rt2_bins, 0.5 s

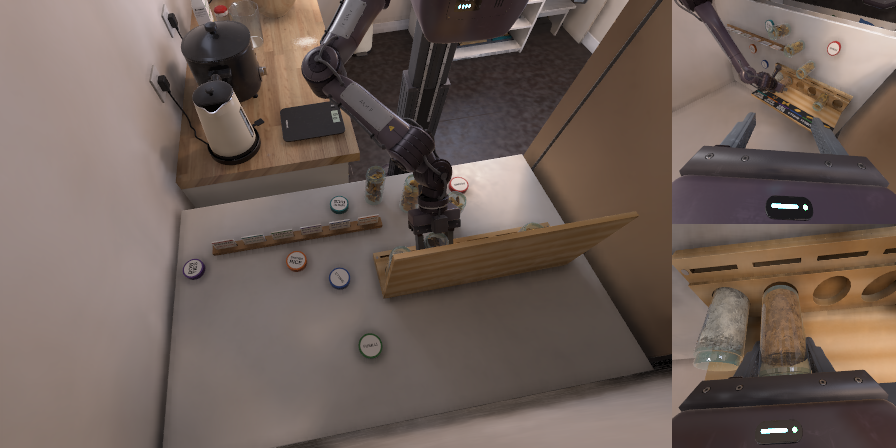R 664 -183 123, 62 5 -79, -8 100 0, 58. L 332 67 543, 47 -45 -76, -9 83 -54, 80. Base. Camera 971 -427 862, -50 1 -87, 10 99 -4

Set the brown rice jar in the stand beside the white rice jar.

0 129 128 127 128 128 128 141 128 128 128 128 128 128 70 128 128 128
